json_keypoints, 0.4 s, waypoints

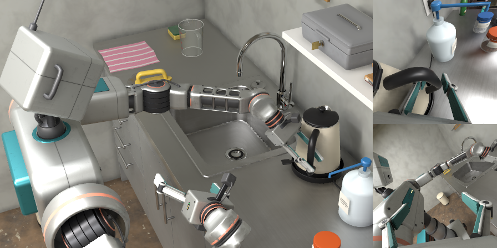R 312 -265 383, 2 97 -24, 89 -12 -43, 144. L 831 -64 120, 48 -53 -70, -87 -34 -35, 41. Camera -64 -1321 1354, 28 77 -58, 92 -38 -5
{"right": {"points": [310.4, -381.8, 411.9, 239.0, -255.4, 418.7, 385.6, -275.0, 348.1]}, "left": {"points": [773.1, 0.0, 204.0, 804.4, -74.2, 109.9, 857.7, -53.6, 131.1]}}

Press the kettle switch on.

{"right": {"points": [308.8, -381.5, 412.3, 237.3, -255.2, 419.0, 384.1, -274.7, 348.7]}, "left": {"points": [772.6, -0.6, 204.1, 798.8, -76.4, 107.4, 863.3, -51.3, 133.6]}}
